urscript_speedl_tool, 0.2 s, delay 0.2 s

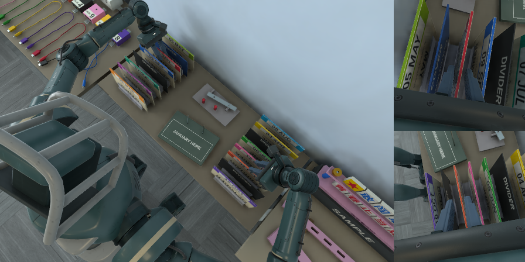R 236 859 169, -36 87 35, 69 0 72, 21. L -109 942 665, 36 87 -35, -69 0 -72, 20. Base. Camera 1807, 4 95 32, 100 -4 0

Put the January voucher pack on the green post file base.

speedl(in_tool([0.000, 0.000, 0.000, 0.00, 0.00, 0.00]), a=5) # right
rq_move(207) # right
speedl(in_tool([0.000, 0.000, 0.000, 0.00, 0.00, 0.00]), a=5) # left
rq_move(254) # left
set_base([0.000, 0.000, 0.00])
